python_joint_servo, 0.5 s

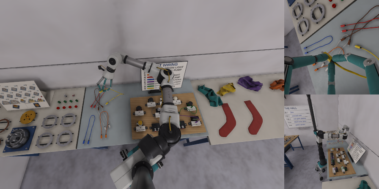R joints 84 44 -77 81 -69 77 -53, 594 -58 300, 2 57 -82, -3 -82 -57, 9, tips 0 -15 199, 8 4 199, -8 4 198. Torso joints 450. Base. Camera 33 -46 1104, 38 -27 -89, -59 -81 0
arm.servo_j([1.472, 0.762, -1.336, 1.414, -1.203, 1.342, -0.920])
arm.gripper.move(0.009)
arm.move_thumb(0.000, -0.015, 0.199)
arm.move_index(0.008, 0.004, 0.199)
arm.move_middle(-0.008, 0.004, 0.198)
torso.move(0.450)
base.move(0.000, 0.000, 0.000)

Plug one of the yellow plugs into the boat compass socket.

arm.servo_j([1.743, 0.696, -1.342, 1.382, -1.220, 1.445, -0.523])
arm.gripper.move(0.000)
arm.move_index(0.002, 0.003, 0.197)
arm.move_middle(-0.003, 0.004, 0.197)
